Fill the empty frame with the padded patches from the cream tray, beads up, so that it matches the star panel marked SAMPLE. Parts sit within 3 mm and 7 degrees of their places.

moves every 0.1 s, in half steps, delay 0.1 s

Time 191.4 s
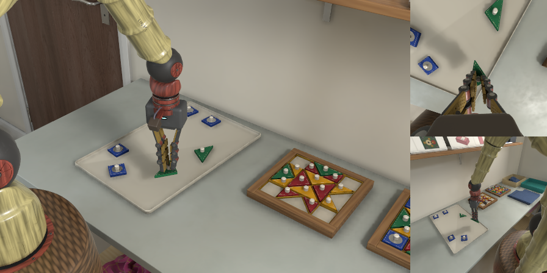C534 R484682497499600501599501487010e439530449

R627488464499440498500
R628492466498440497500
R630494468499440496500
R628498466501440497500
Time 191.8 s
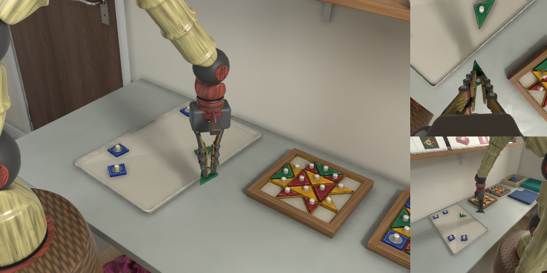C534 R510681491499600500596501528010e452534448

R628500466499440498500
R627504464498440497500
R625506468499440496500
R621508469501440497500
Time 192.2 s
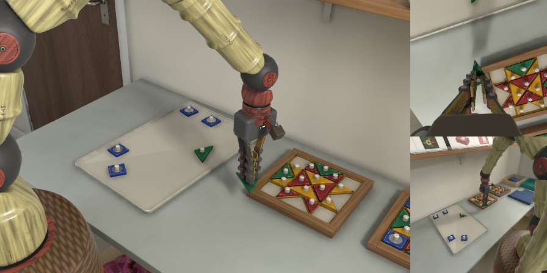C534 R536682484499600500576501565010e466542446

R608510472499444498500
R592512476499450498500
R570512483499462496500
R544510488501474497500
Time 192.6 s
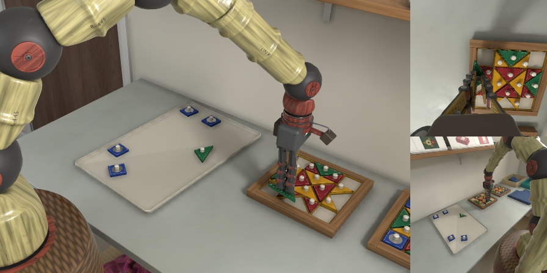C534 R555684479499600500550501587010e478551445

R524504494501486497500
hold
R500498500
hold
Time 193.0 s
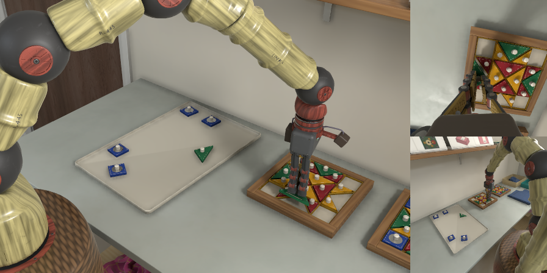C534 R559685478499600500544500590010e480553445

hold
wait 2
R497498502
hold
hold
